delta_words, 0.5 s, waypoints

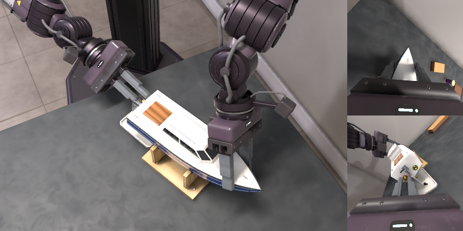R -61 711 495, 73 26 -63, -62 65 -44, 13. L 123 682 306, 10 82 -56, -60 -40 -70, 56. Camera 781, 1 85 53, 100 -1 0

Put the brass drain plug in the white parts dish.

R right 1 up 4 near 1 tipaway 48 cw 17 tipright 42 L down 1 tipaway 0 close 6
